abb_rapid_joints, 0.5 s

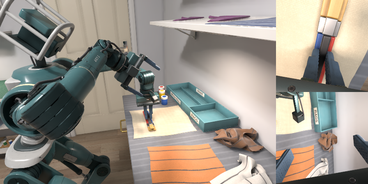R joints 123 53 -90 128 78 -75 -24, 452 -138 271, 74 20 -64, 62 16 77, 110. L joints 92 14 -94 86 92 -87 -18, 469 5 28, 0 -1 -100, -100 -1 0, 13. Torso joints 266. Base. Camera 345 -774 498, 9 92 -39, 99 -13 -7
T_ROB_R: MoveAbsJ [123.0,53.3,-89.6,128.5,77.7,-74.9,-24.1], vmax, fine, tool0;
T_ROB_R: g_MoveTo 110.0;
T_ROB_L: MoveAbsJ [91.9,14.0,-93.5,85.6,92.3,-86.7,-18.2], vmax, fine, tool0;
T_ROB_L: g_MoveTo 13.1;
Set_torso [266.2];
Set_base [0.0,0.0,0.0];

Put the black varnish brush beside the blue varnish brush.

T_ROB_L: MoveAbsJ [91.9,14.0,-93.5,85.6,92.3,-86.7,-17.7], vmax, fine, tool0;
T_ROB_L: g_MoveTo 28.1;
Set_base [0.0,0.1,0.0];
